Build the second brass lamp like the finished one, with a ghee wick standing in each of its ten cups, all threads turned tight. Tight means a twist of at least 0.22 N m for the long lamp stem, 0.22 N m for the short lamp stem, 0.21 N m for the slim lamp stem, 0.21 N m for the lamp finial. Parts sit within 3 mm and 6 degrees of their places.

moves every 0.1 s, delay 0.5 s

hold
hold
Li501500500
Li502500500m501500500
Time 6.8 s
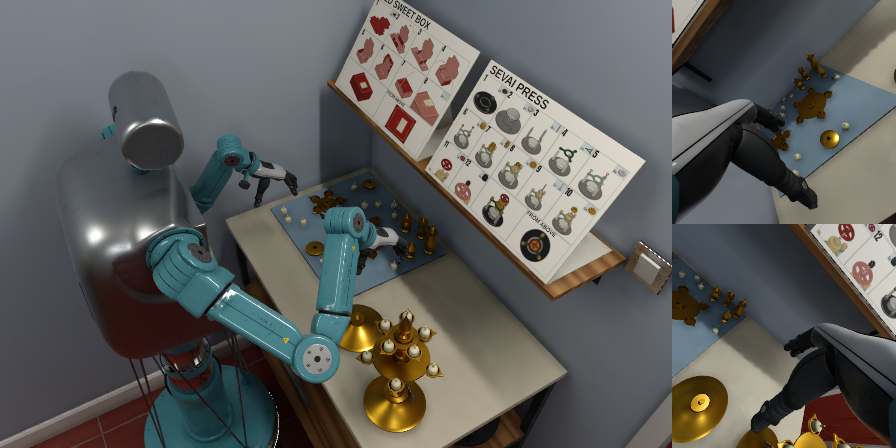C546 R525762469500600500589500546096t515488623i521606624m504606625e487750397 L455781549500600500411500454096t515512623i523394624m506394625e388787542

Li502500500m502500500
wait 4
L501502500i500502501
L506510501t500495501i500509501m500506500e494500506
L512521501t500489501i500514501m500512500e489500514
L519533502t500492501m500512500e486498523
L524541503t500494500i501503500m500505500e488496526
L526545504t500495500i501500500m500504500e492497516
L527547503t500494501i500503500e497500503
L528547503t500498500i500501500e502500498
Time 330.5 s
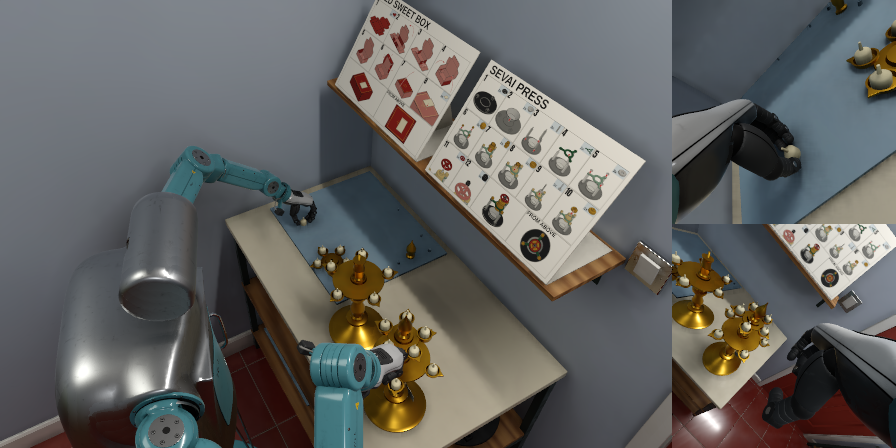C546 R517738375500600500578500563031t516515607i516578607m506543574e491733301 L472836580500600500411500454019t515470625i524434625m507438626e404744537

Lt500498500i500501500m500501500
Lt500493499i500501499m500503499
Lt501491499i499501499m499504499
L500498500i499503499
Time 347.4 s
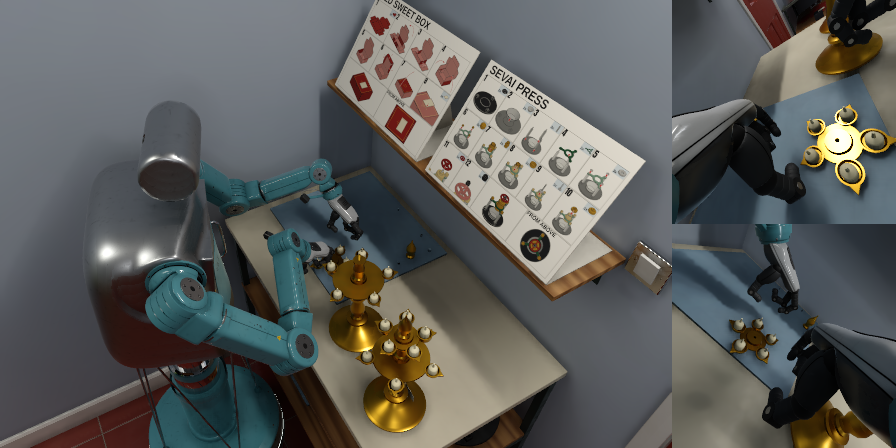C546 R485817512496600507586500550031t516515607i516578607m506543574e472785424 L503826550493599490416500555030t516484607i516422607m506456574e420795564

R511511515502515500500e501491522
R510509513502513500500e503489519
R507507509501509500500e502491515
R505504506501506500500e501493510
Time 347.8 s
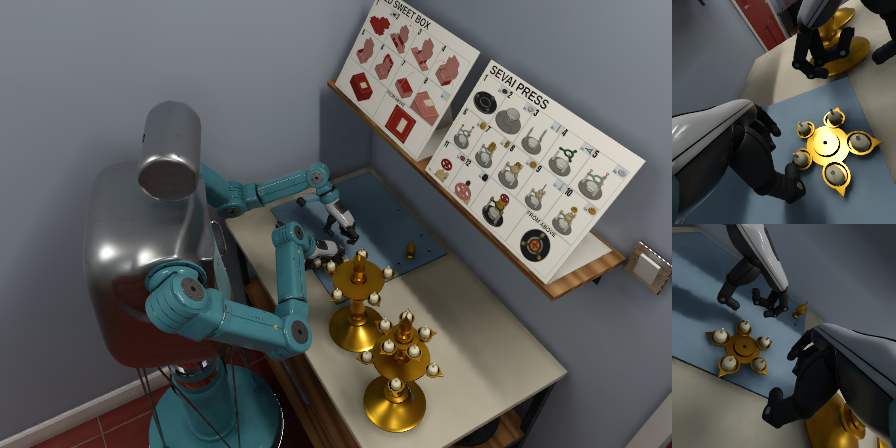C546 R491823520497599510597500525031t516515607i516578607m506543574e468786435 L502827549493599489417500555030t516484607i516422607m506456574e418796563

R502502503e501497505
hold
R500500500
hold
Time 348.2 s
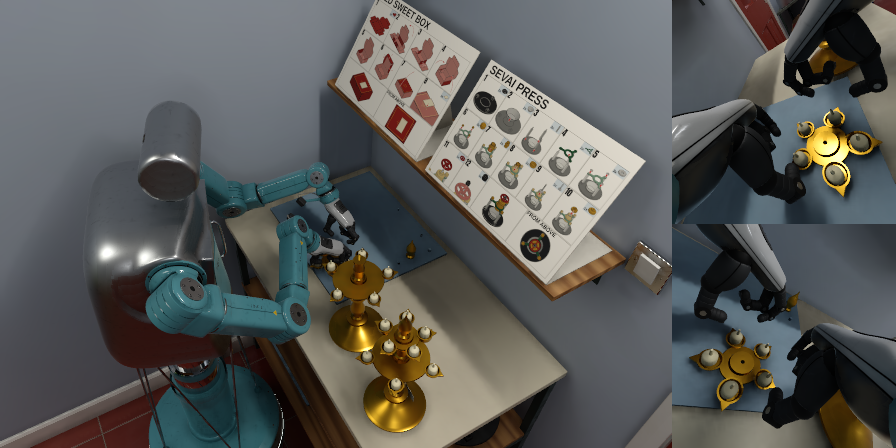C546 R495827525499599513600500507031t516515607i516578607m506543574e468782444 L502827549493599489417500555030t516484607i516422607m506456574e418796564

hold
hold
hold
L500500499
hold
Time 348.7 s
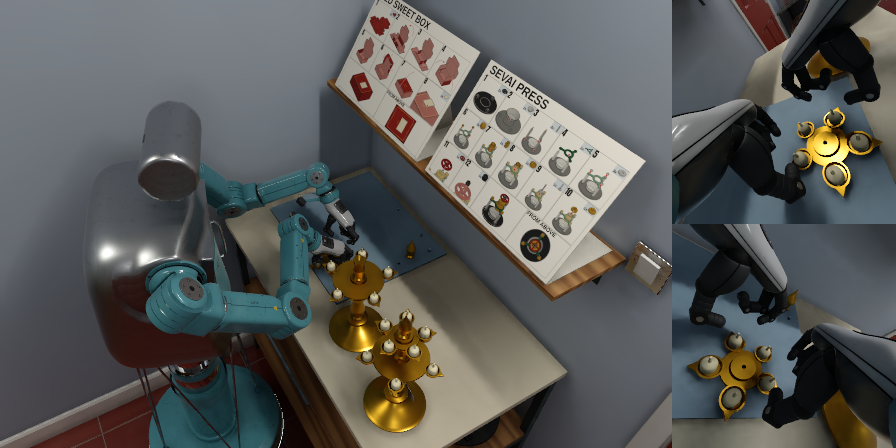C546 R496827526499599513600500504031t516515607i516578607m506543574e469782445 L502827549493599489417500555030t516484607i516422607m506456574e418796563

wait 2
R500509500e501498500 L500509499
R501517500e503496501 L500518499
R501523499e504496501 L500524500
R501524499e502497502 L501525500
R500520500e499500502 L500521500
R500514500e497502502 L500514500500500500500
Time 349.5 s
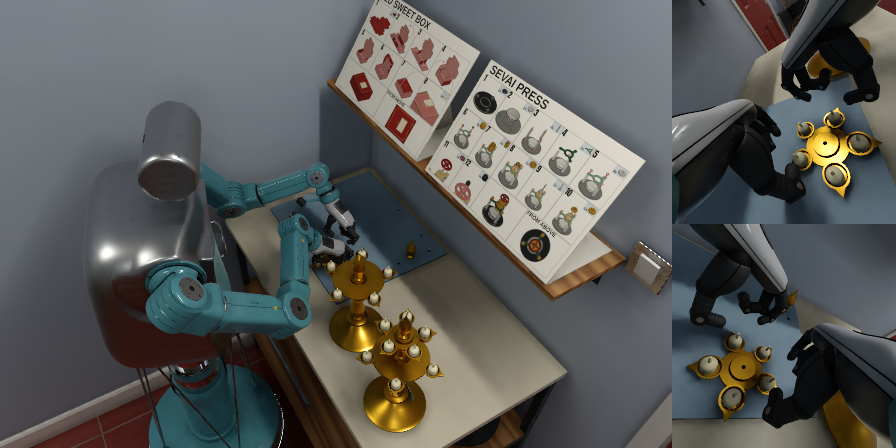C546 R496828526499599513600500504031t516515607i516578607m506543574e469781445 L502827548493599489417500555030t516484607i516422607m506456574e418796563

R500510500e498502502 L500509500
R500507500 L500506500
L500504500
hold
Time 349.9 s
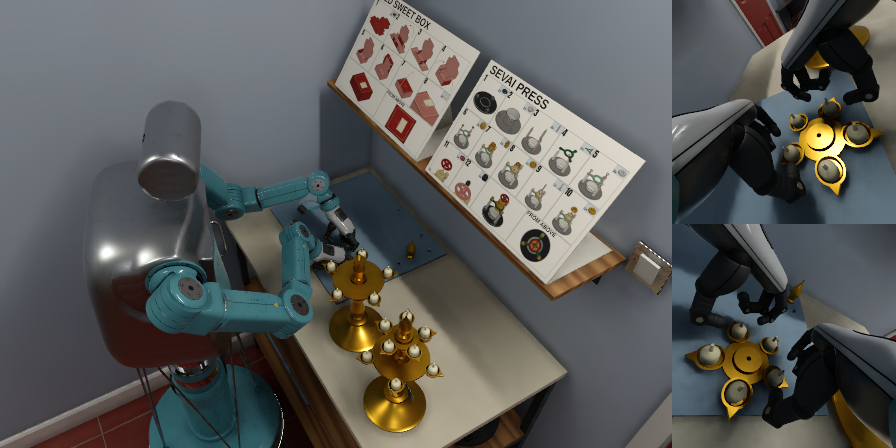C546 R496837526499599513600500504031t516515607i516578607m506543574e469780445 L502837548493599489417500555030t516484607i516422607m506456574e417797561

R500500500
hold
hold
Rt501505499i501495500 Lt501495499i501505500
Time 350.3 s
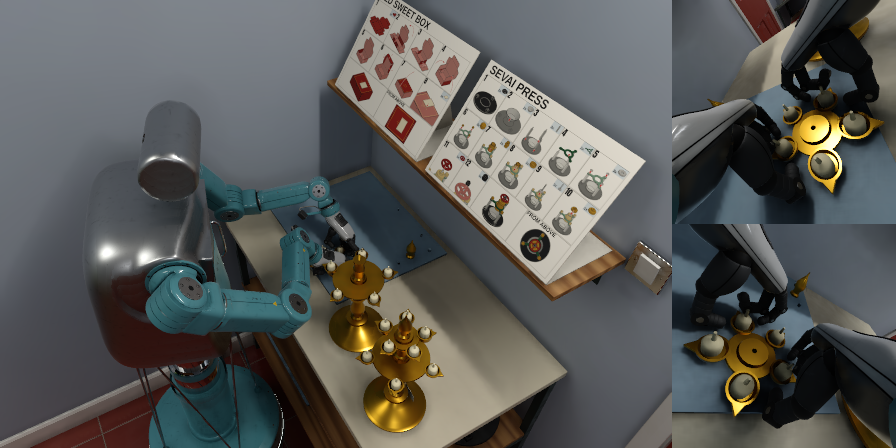C546 R496841526499599513600500504031t516515607i516578607m506543574e469781446 L502841548493599489417500555030t516484607i516422607m506456574e417798561

hold
Rt501505499i501495500 Li501505500
Rt500504500i500495500 Lt500497500i500505500
Rt500503500i500495500 Lt500497500i500505500
Ri500495500 Li500505500
Ri501495500 Li500505500
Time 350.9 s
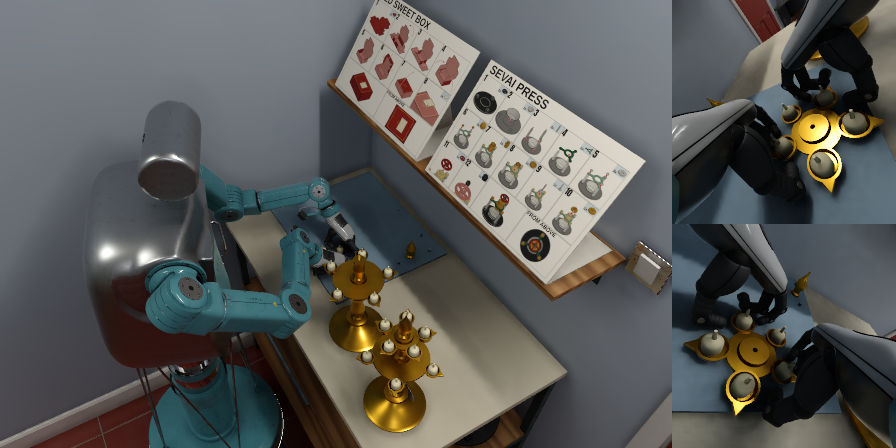C546 R496841526499599513600500504025t516519606i517575607m506543574e469781446 L502841548493599489417500555025t517481606i517425608m506456574e417798561

Rt501503500i500501500 Lt500498500i500499500
Rt500501500i500499500 L499501500t500497499i501504498m500500499
R500501500t501506498i501494497m500500498 L499502500t501492498i502508496m500500497
R500502500t501510496i502488495m500500497 L500502500t501488496i502513494
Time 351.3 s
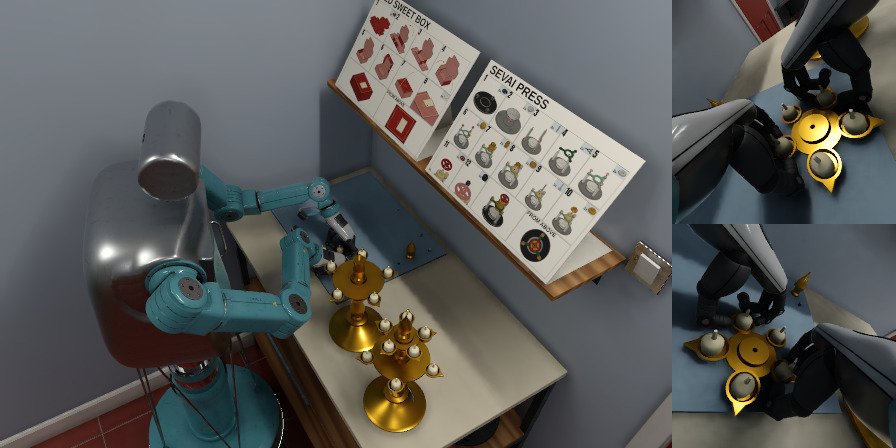C546 R496841526499599513600500504019t516523606i517569607m506543574e469781446 L502841548493599489417500555019t517477606i517431608m506456574e417798561

R500503501t501512496i502487495m500500497 L500502499i502513495m500500497
R500503501t501512496m500500497 Lt501488496m500500497
Rt501513496m500500497 L499502499t502486496i503514495m500500497
Ri502488495m500500497 Lm500500497
Rm500500497 Lm500500497
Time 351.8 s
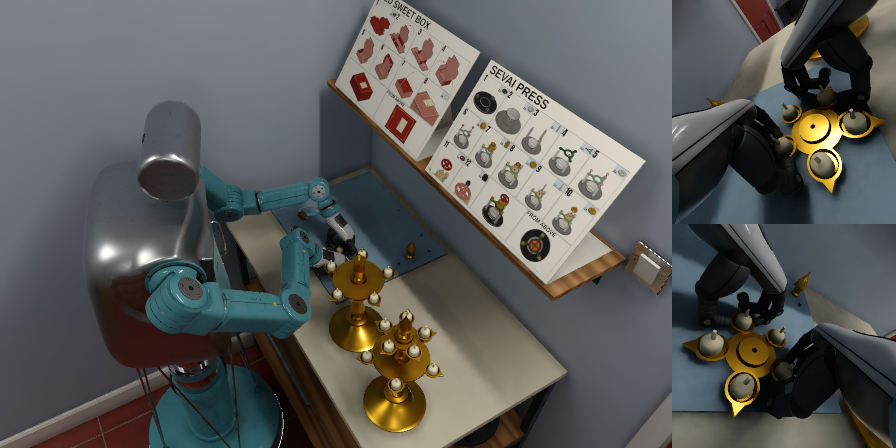C546 R496841526499599513600500504016t517524606i517567607m506543573e468781446 L502841548493599489417500555016t517476606i518433607m506456572e417798561

R500502501m500500497 L499503498
Lm500500497
Rm500500497
hold
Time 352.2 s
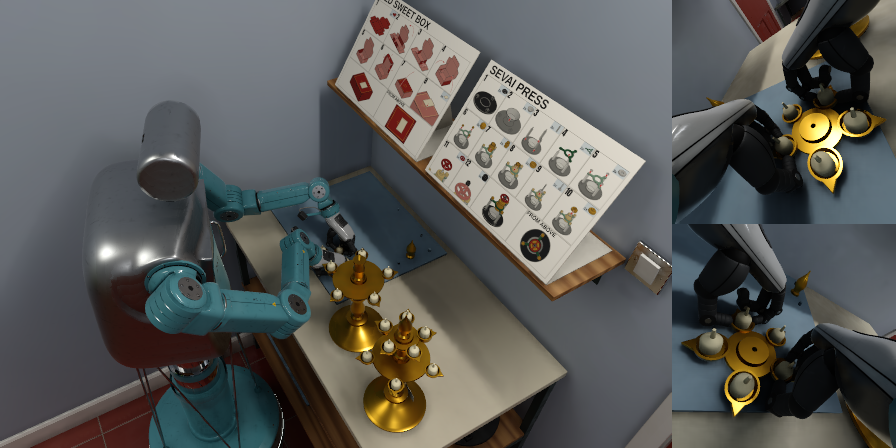C546 R496842526499599514600500504014t516526606i517566607m506543569e468781446 L502841548493599489417500555015t517474606i518433607m506456569e417798561

Lm500499498
Rm500501499
hold
hold
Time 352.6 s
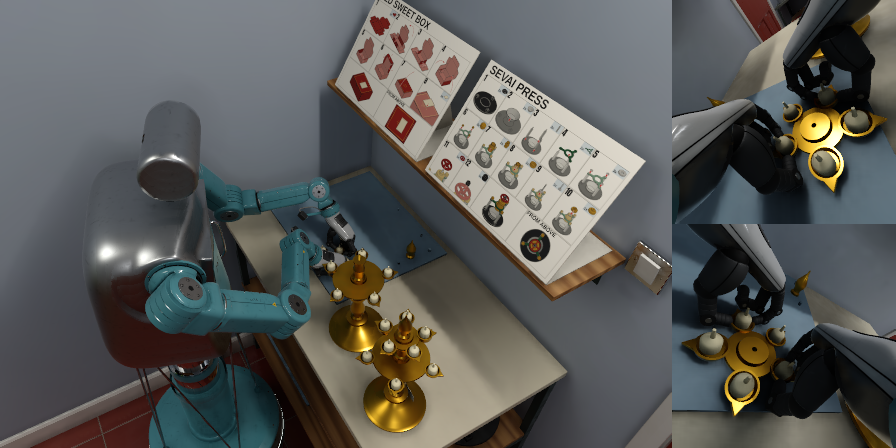C546 R496842526499599514600500504014t516526606i517567607m506543566e468781446 L502841549493599489417500555015t517474606i519433607m506456565e417798561

R500500501 L499501498
R500497501 L499499498
R500493501 L499494497
R499486501 L498488497
R496478499500500499500 L495479495
R492471496 L491472492t502486494i501514494
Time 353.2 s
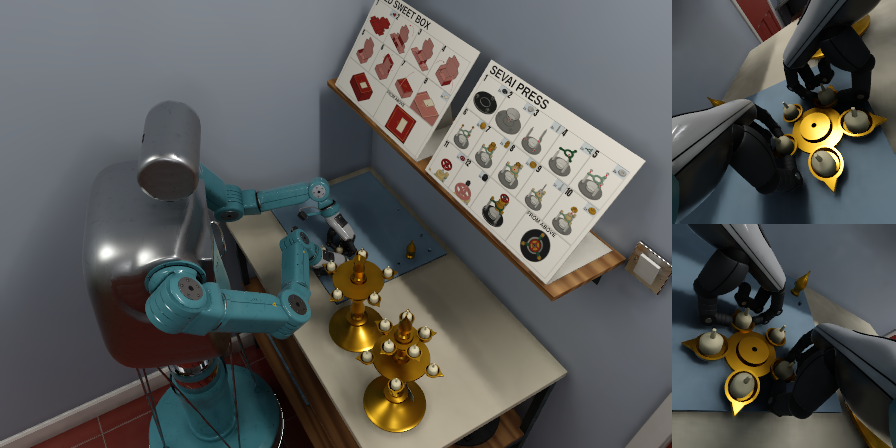C546 R496842526499599514600500504015t516526606i517567607m506544563e468781445 L502841549493599489417500555015t517474606i519433607m506455563e417798561

R486465492 L485466488
R482461490e515488492 L481462485
R479459488e518482494 L479460484
R479458488e518479497 L479460484
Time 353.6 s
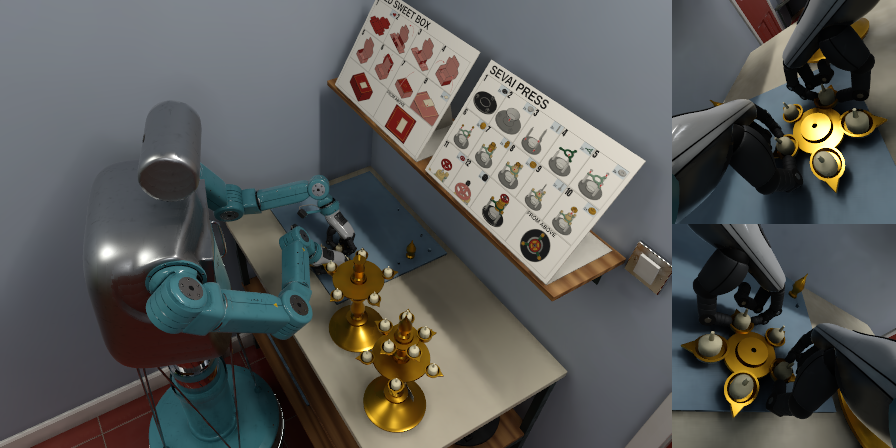C546 R495837525499599513600500504015t516526606i517566607m506544563e470781444 L501837548493599489417500555015t517474607i519434607m506455563e416798562

R481458489e517478500 L480459485
R483456490e514478503 L482457486
R486454492e515471506 L486455488
R488453494e518460508 L488454490e516486517
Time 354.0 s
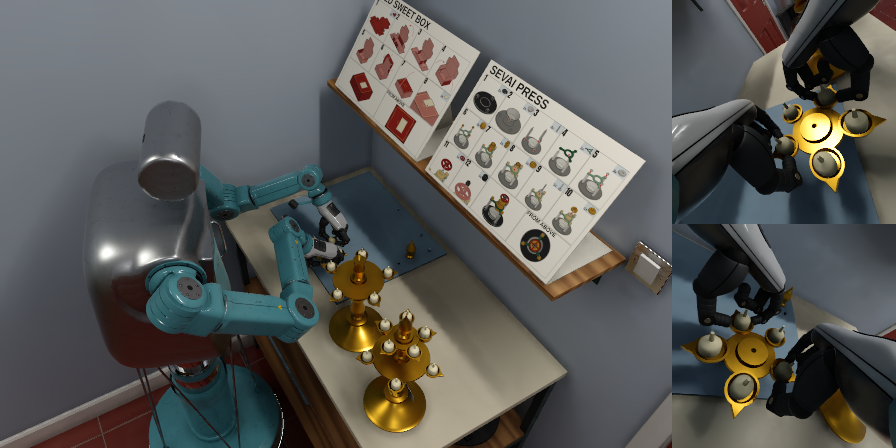C546 R488821520500599514600499504015t516526606i517567607m506544563e475777440 L494821543493599490417500555015t516474607i517434607m506455563e412798563

R491453496e519452509 L491453492e517477531
R493453497e516447509 L492453494e519469537
R495452498e513444508 L494452495e521464537
R497451499t503512495e509441506 L496452496e521459535
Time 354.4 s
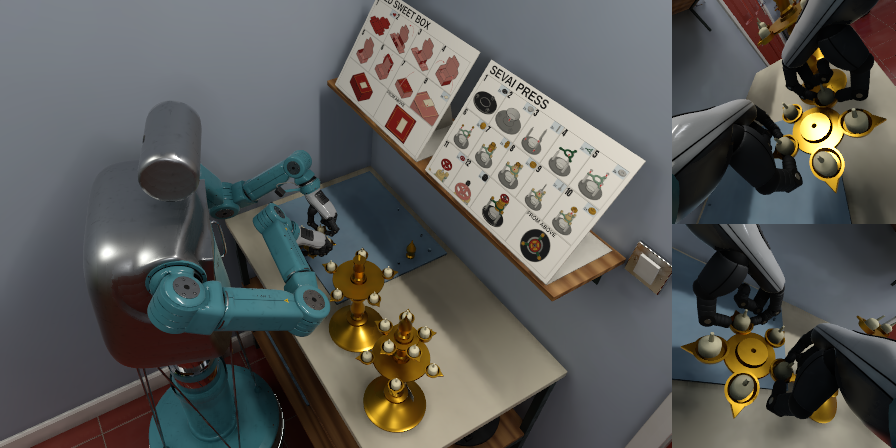C546 R481804515500599514600499504015t515526606i517567607m506544563e482767440 L487804538493599489417500555015t516474607i517434607m506455563e414797564

R499451501e505439503 L498452497e520454532
R500451502e500438500 L500452498e519451528
R503451503e496437498 L502452500e518451523
R500500500e500500500 L500500500500500500500
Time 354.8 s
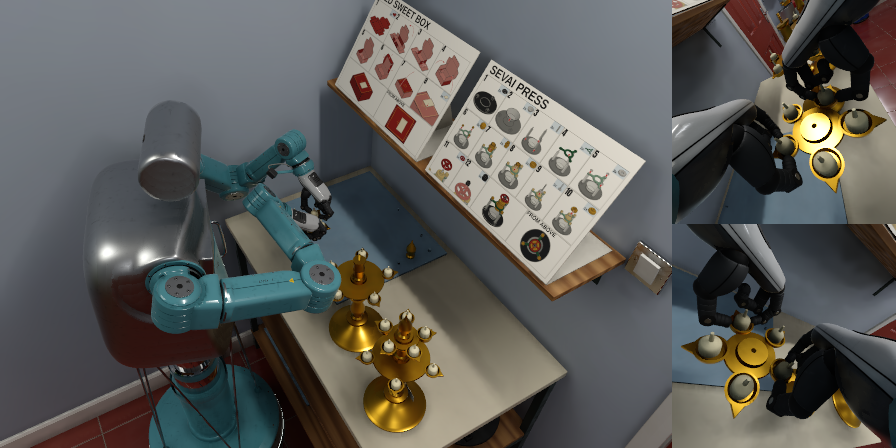C546 R478784513500599514600499504015t515526606i517567607m506544563e489746443 L484784536493599490417500555015t516474607i517434607m506455563e422785579

Lt503485493i502513495
hold
hold
hold
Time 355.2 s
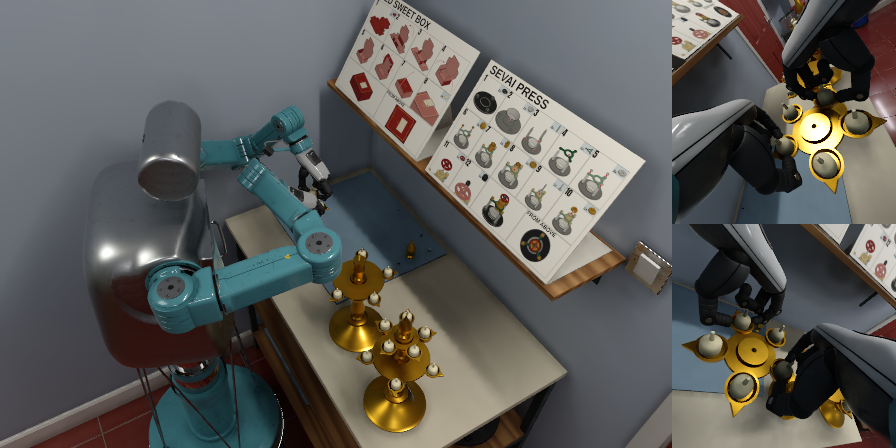C546 R478765513500599513600500504014t516526606i517567607m506544563e489721443 L484770536493599490417500555015t516474607i517434607m506455563e427771588

R500498501 L500499497
R506496495500498500500e503491490 L504496492500498500500
R514493488500496500500e506481478 L510493486500496500500e514490497
R523488483500493500500e507473465 L516488481500493500500e520483497
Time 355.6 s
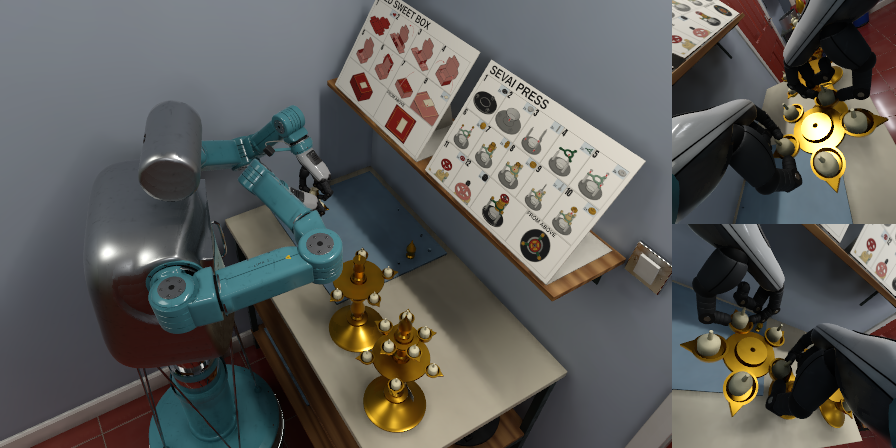C546 R478770513500599513600500504014t516526607i517566607m506544563e490727443 L484770536493599490417500555014t516474607i517434608m506455563e428771588

R530483482500489500500e506475458 L520483481500490500500
R534479488500486500500e505484458 L522478486500487500500e527481490
R535476494500485500500e503493465 L522476491500485500500e523474495
R534474499500484500500e502501474 L520475496499484499500e520473497
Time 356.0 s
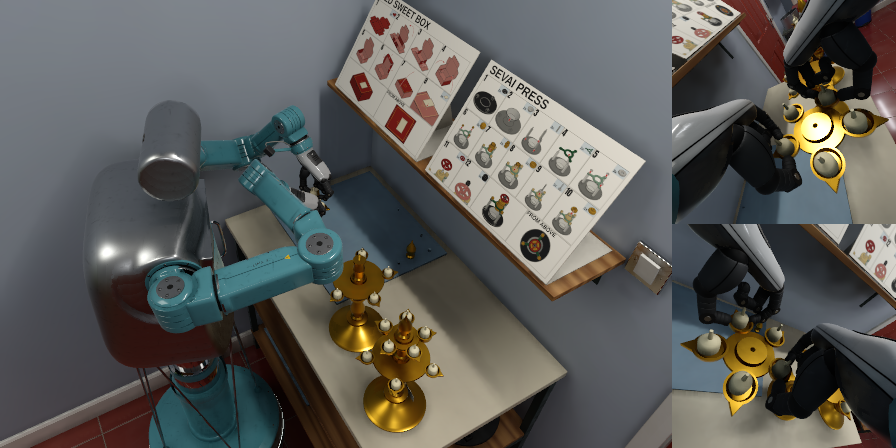C546 R480769510500599513600500507014t517526607i517566607m506544563e491724439 L486769534493599490415500553014t516474607i517434608m506455563e430770587

R531476502500485500500 L518476498499485499500e517474498
R526480502501487500500 L515479498500487500500e513474500
R521482502501489499500 L512482498500490500500e510475500
R515487502500492499500 L509487498500492499500e506481501
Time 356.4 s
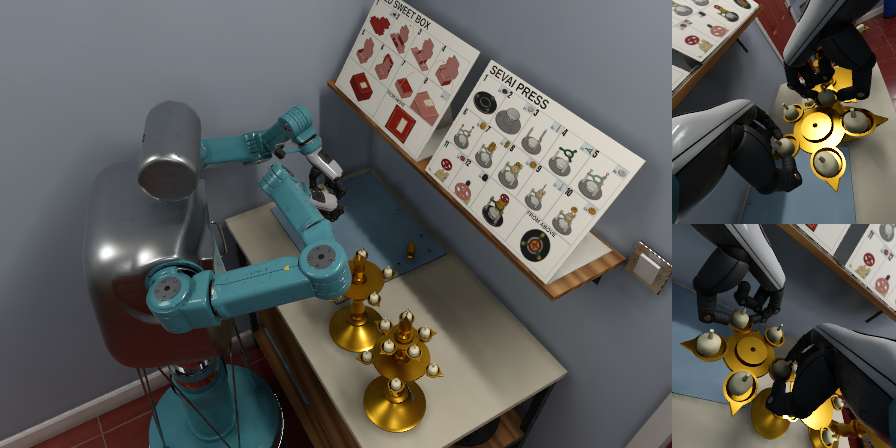C546 R494761504497599513597500525014t517526607i517566607m506544563e493717422 L495761529495599489407499537014t516474607i517434608m506455563e440761585

R510491503500494500500 L506491498500495499500e504486501
R505495503 L503494498e502492500
R501497502 L501497498499499500500
hold
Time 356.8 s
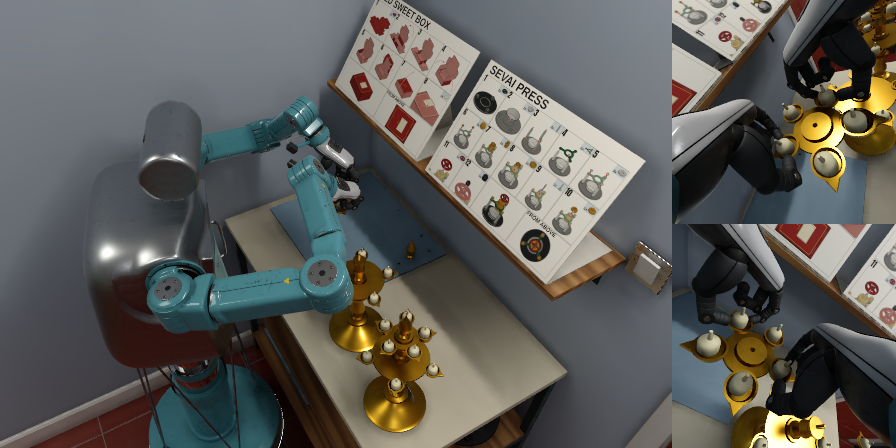C546 R505752504495599512591500543014t516526607i517566607m506544563e494717416 L502753529497599488402499519014t516474607i517434608m506455563e446751584

L500499498
hold
B501497495
Rt503512494i502489496 B505489482
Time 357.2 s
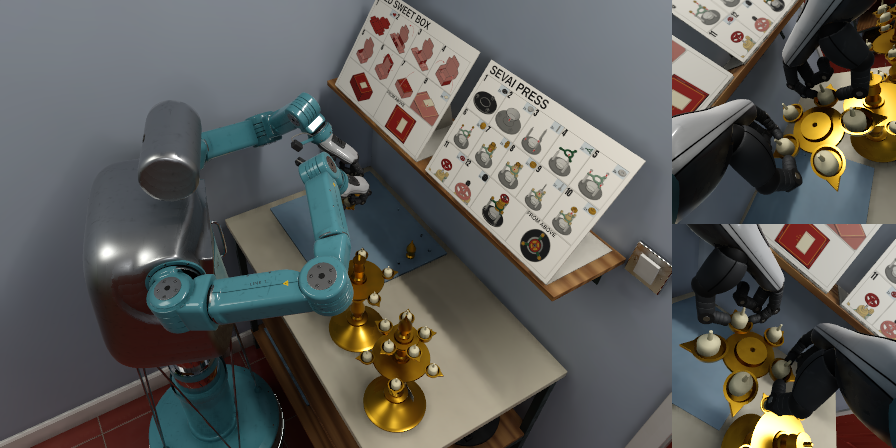C546 R508750504494599512588500547014t516526607i517566607m506544563e494717415 L503750529498599488401500514014t516474607i517434608m506455563e446747585

B510479465
B514469451
B516464442
Lt504486493 B516463441
B515467446
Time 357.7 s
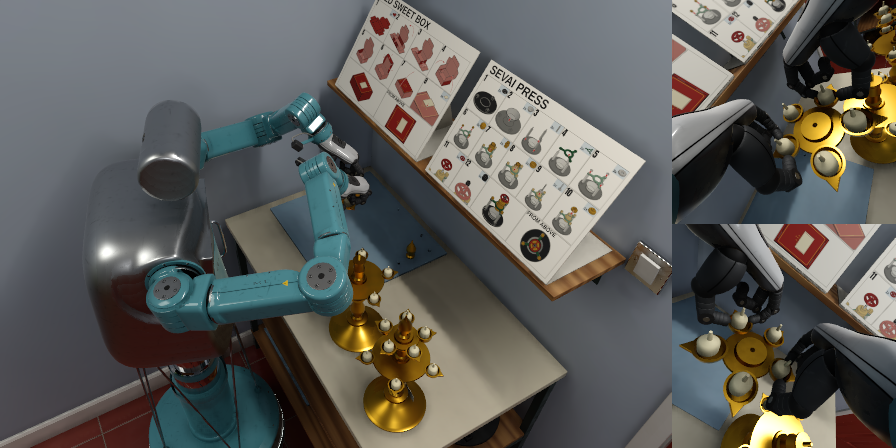C546 R508750503494599512589500546014t516526607i517566607m506544563e493717411 L504750527498599487401500514014t516474607i517434608m506455563e450747582

B512474458
B507484474
hold
hold
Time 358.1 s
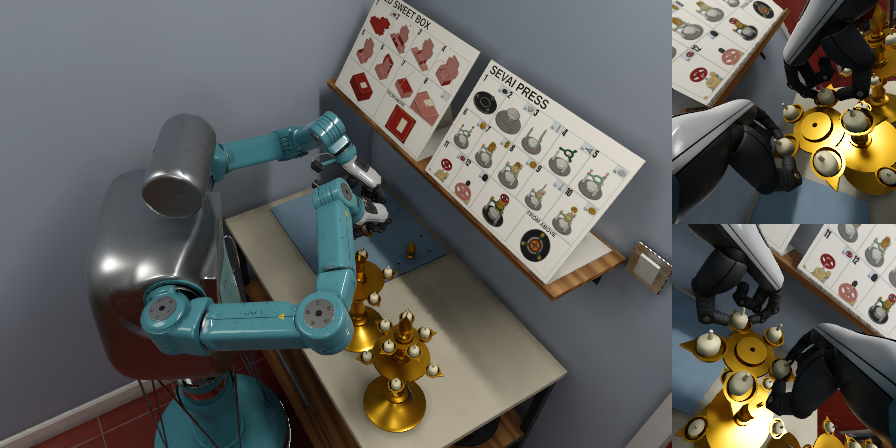C546 R521750471496599513595500531014t517526606i517566607m506544563e491717381 L521751495496599488405500530014t516474607i517434608m506455563e477747557

hold
hold
hold
hold
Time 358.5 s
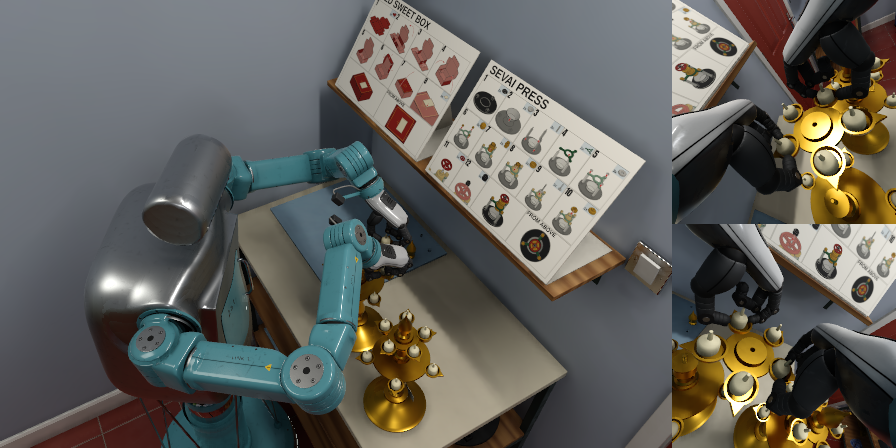C546 R527750446498599513598500521014t516527606i517567607m506544563e488717365 L529751471494599489409499541014t517474607i517434608m506455563e490747542

hold
hold
hold
R494499508500503500500 L497498503500503500500
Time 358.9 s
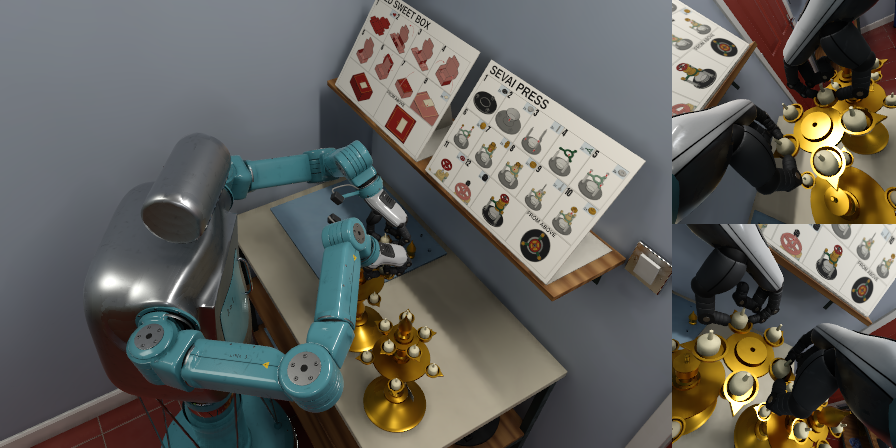C546 R526750448498599513598500521014t517527606i517567607m506544563e488717366 L528751473495599489408500540014t517474607i517434608m506455563e489747543

R487499515500507500500 L494499509500507500500
R481500522500510500500 L490500516500511499500
R478502526500512500500 L488501519500513499500
R476506527500514500500 L487506520500514500500
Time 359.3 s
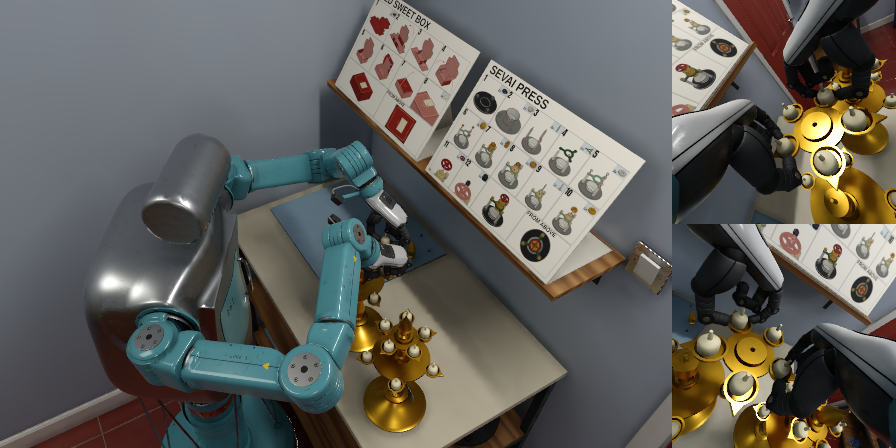C546 R526750448498599513598500521014t517527606i517567607m506544563e488717366 L528751473495599489408500540014t517474607i517434608m506455563e489747542

R477511526500513499500 L488511518499513501500
R483516521500510500500 L491516513499510501500
R489519514500506500500 L494519507500506500500
R495517507500503500500 L496517502500503500500
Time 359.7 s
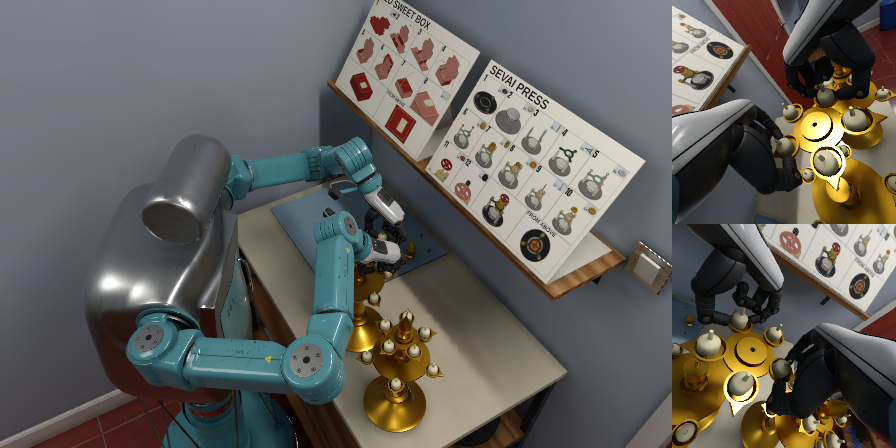C546 R521751454499599513600500510014t517527606i517567607m506544563e489714374 L526751478494599490414500550014t517474607i517434608m506455563e485749549

R498513504 L498512499
L499506498500501500500
R500502502
hold
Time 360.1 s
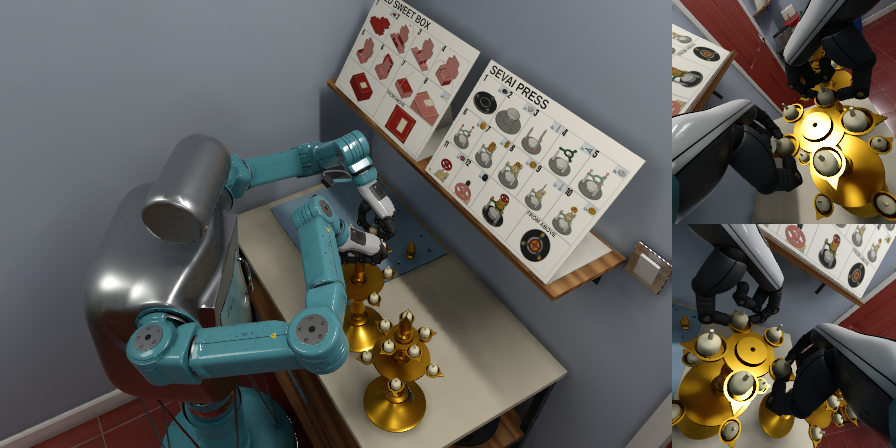C546 R513756463501599513600499493014t517527606i517567607m506544563e491715385 L522756486492599490423500564014t517474607i517434608m506455563e478753556

hold
hold
R499499502500501500500 L499499498500501500500
R499499502500502500500 L499498497500502500500
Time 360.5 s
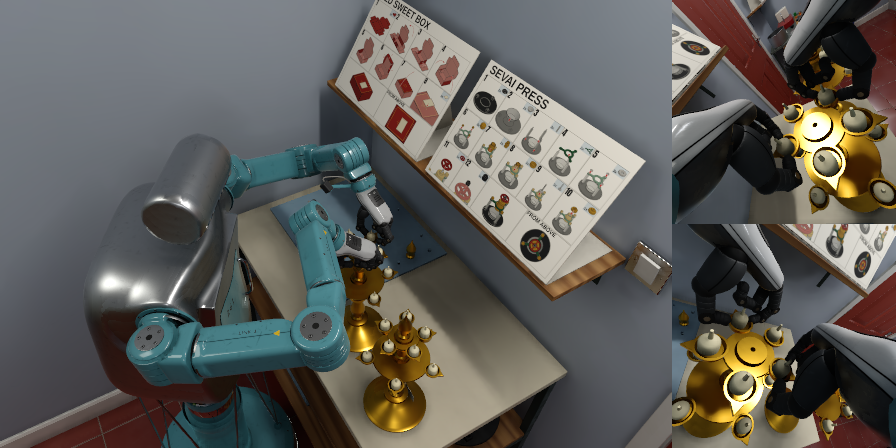C546 R512761464502599513600499492014t517527606i517567607m506544563e491717386 L521761486492599491424500565014t517474607i517434608m506455563e476755557

R499499503500502500500 L500498497500502500500
R499499503500502500500 L500499498500502500500
R499500502500502500500 L499500498
R500501502 L499501498
R500502502 L499502497
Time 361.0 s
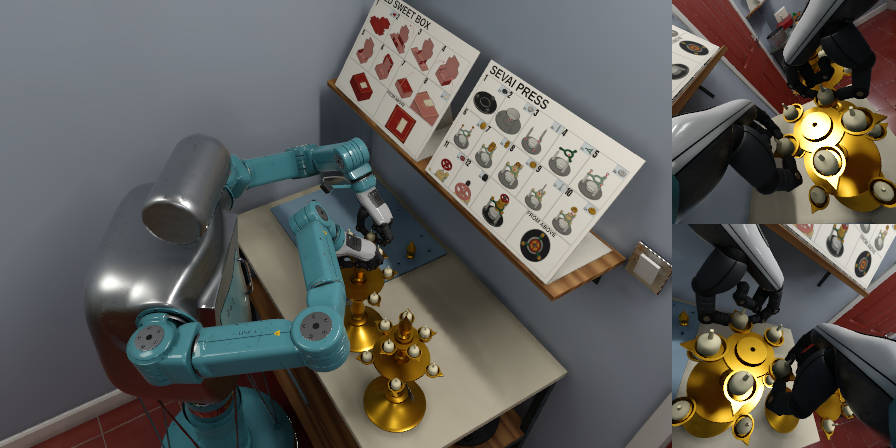C546 R512761464502599513600499491014t517527606i517567607m506544563e491717386 L521761486492599491425500566014t517474607i517434608m506455563e476755557

R500503502 L499503497
R500503502e500499500 L499504498
R500503502e500499500 L499504498
R500503502e500500502 L499503498
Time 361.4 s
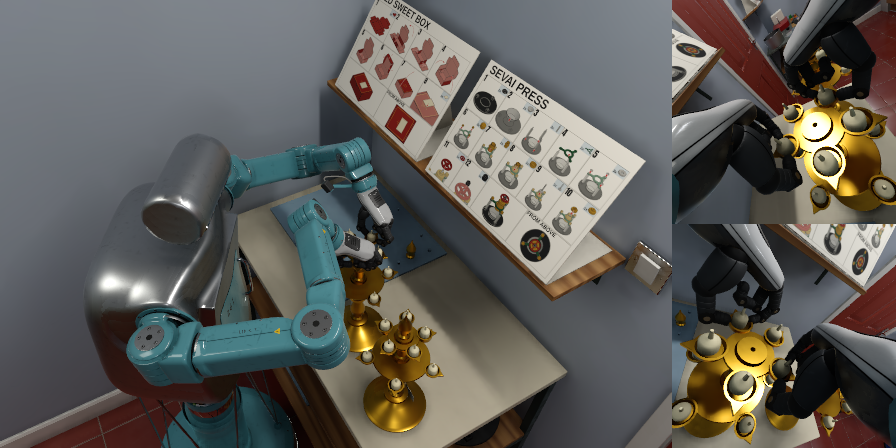C546 R511762464502599513599499488014t517527606i517567607m506544563e491717387 L521762486492599491426500567014t517474607i517434608m506455563e476755557

R500503502e500500502 L499503498
R500502502 L499502498
hold
hold
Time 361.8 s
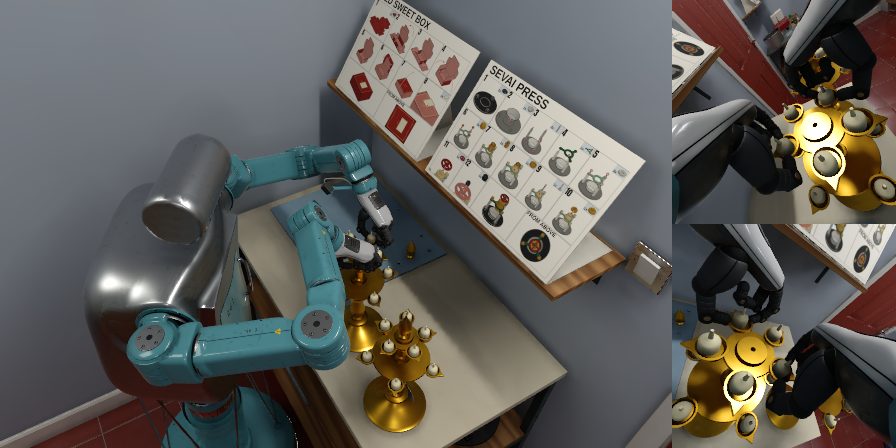C546 R511763464502599513599499488014t517527606i517567607m506544563e491718387 L522763486492599491426500567014t517474607i517434608m506455563e476756557

hold
hold
R500501502 L499501498
R500502502 L499502498
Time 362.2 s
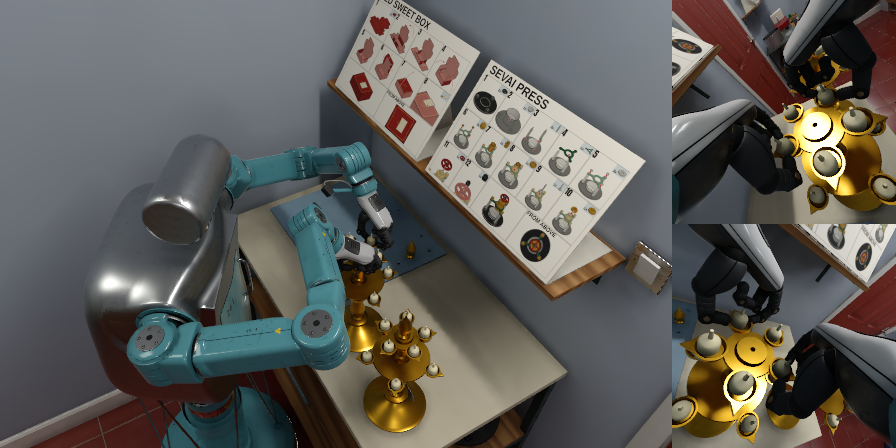C546 R511765464502599513599499488014t517527606i517567607m506544563e491718387 L522765486492599491426500567014t517474607i517434608m506455563e475757558

R500504502 L499504498
R500504502 L499504498
R500505502 L499505498
R500505502 L499505498
R500505502 L499505498
R500503502 L499503498
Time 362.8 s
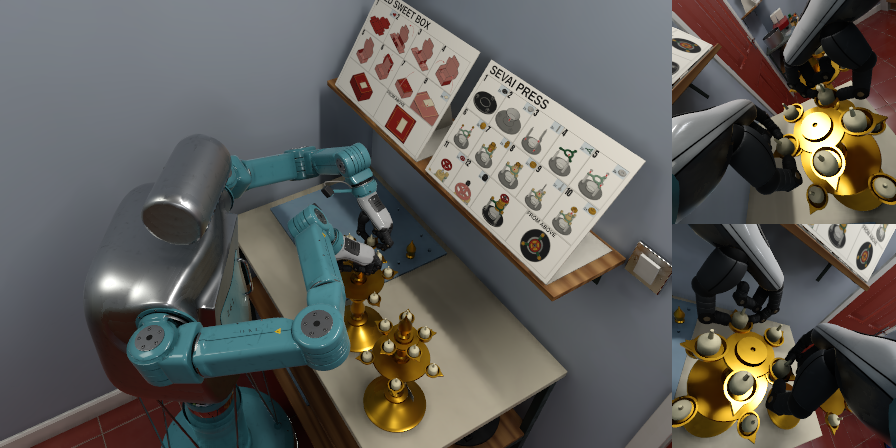C546 R512765464502599513599499488014t517527606i517567607m506544563e492719387 L522766486492599491426500567014t517474607i517434608m506455563e475757558

R500501502
hold
hold
R500499502t501506497i501494498 Lt502492497i501506498
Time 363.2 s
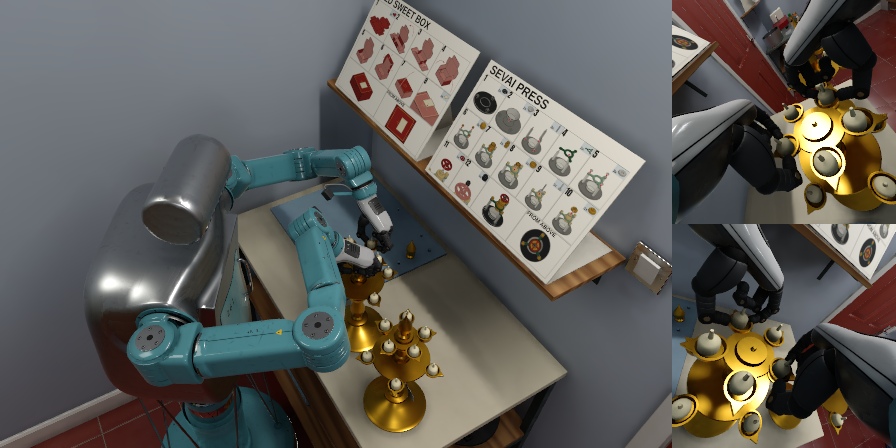C546 R512768464502599513599499488014t517527606i517567607m506544563e492720387 L522768486492599491426500567014t517474607i517434608m506455563e474758558

R500498502t499500500i500499500 L499499498t499500500i500501500
Rt500499500i500501500 Lt500501500i500499500
Rt500498500i500501500 L499499498t500502500i500499500
Rt500498499i500501499 Lt500503500i500499499
Rt500497499i500502499 Lt500503500i500498499
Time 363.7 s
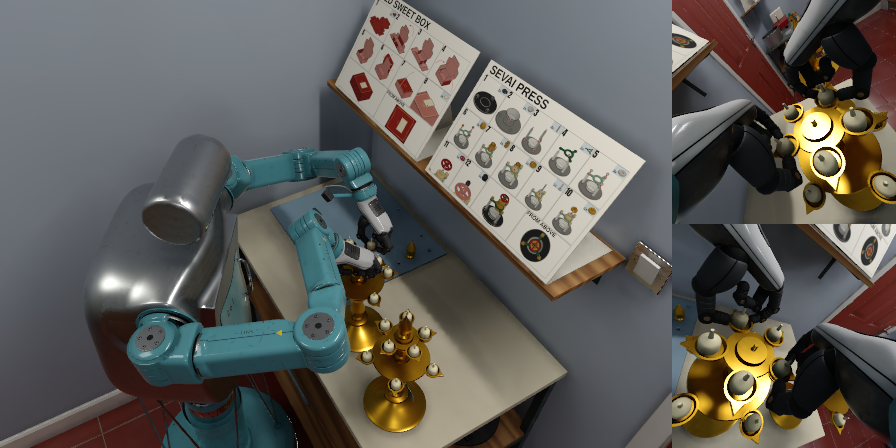C546 R512769464502599513599499488014t517527606i517567607m506544563e492720387 L522769486492599491426500567014t517474607i517434608m506455563e474758558

Rt499493500i499509499m500499504 Lt500507500i499491499m500501504
R500498500t499490501i499511500m500500506 L500498500t500510501i499488499m500502507
R500491500t500494501i499507500m500500506 L500491500t499506500i499492500m500502507
R500483500i500502500m500500506 L500483500t500502500i500498500m500500506
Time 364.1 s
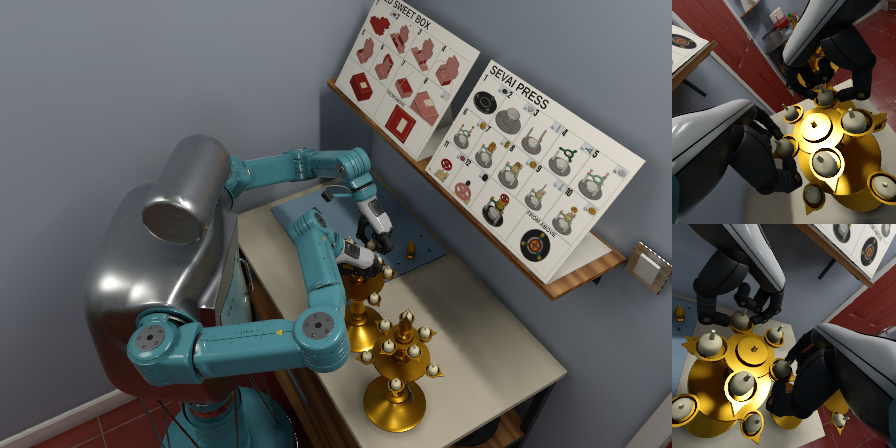C546 R512768464502599513599499488017t516525607i517569608m506544563e492720388 L522768486492599491426500567017t516476607i517432609m506455563e474758558

R500477500i500499500m500499505 L500476500t500499499i500501500m500499505
R500474500m500500504 L500474501
R500479500m500500502 L500478501
R500485500 L500485500
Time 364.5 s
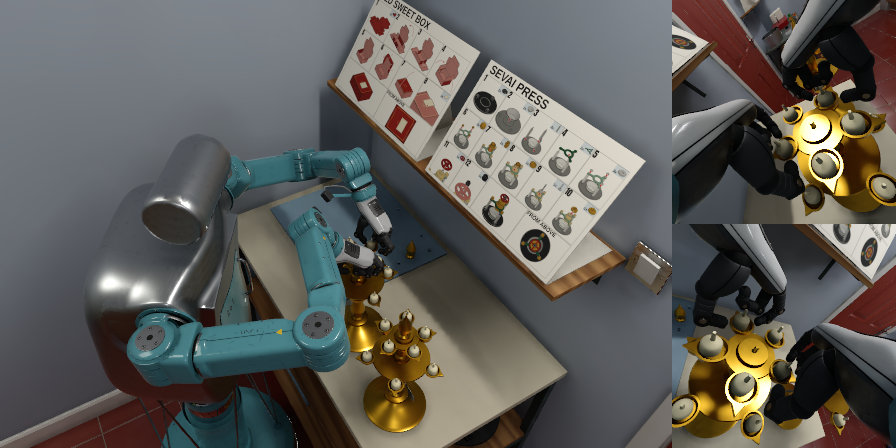C546 R512768464502599513599499488030t515516607i516578607m506544568e492719388 L521768486492599491426500567030t516484608i516422607m506457568e475758558

R500492500 L500493499
hold
L500500500
hold
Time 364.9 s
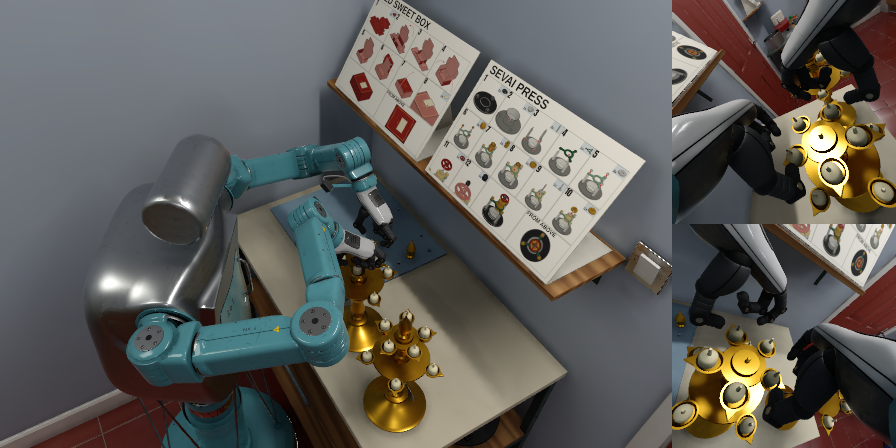C546 R512758464503599513599499488031t515515607i516578607m506543574e491715388 L521758486492599491426500567030t516484607i516422607m506456574e478753556

hold
hold
hold
Lt501502504i500497506m500500505
